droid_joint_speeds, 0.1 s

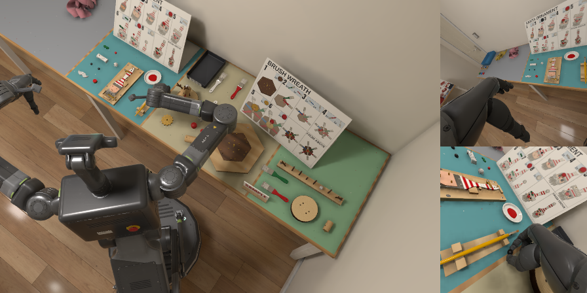R joints 92 49 -88 113 48 -79 77, 544 -194 15, 0 0 -100, 99 -16 0, 2, tips 15 34 125, 16 59 125, 6 44 70, -10 40 62, -21 40 56. L joints 128 45 -59 107 -89 115 -120, 417 201 371, 0 0 -100, -100 0 0, 96, tips 15 12 123, 21 -106 124, 4 -106 125, -13 -107 122, -28 -104 102. Torso joints 179. Base. Camera -302 -337 1419, 37 -6 -93, -17 -99 0

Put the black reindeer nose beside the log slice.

[0.00, 0.00, 0.00, 0.00, 0.00, 0.00, 0.00, 1.00, 0.000, 0.000, 0.000, 0.000, 0.000, 0.000, 0.000, 0.001, -0.013, 0.000, 0.000, 0.000, -0.008, 0.010, -0.008, 0.00, 0.00, 0.00, 0.00, 0.00, 0.00, 0.00, 0.00, 0.000, 0.000, 0.000, 0.000, 0.000, 0.000, 0.000, 0.000, 0.000, 0.000, 0.000, 0.000, 0.000, 0.000, 0.000, 0.000, 0.000, 0.000, 0.00]
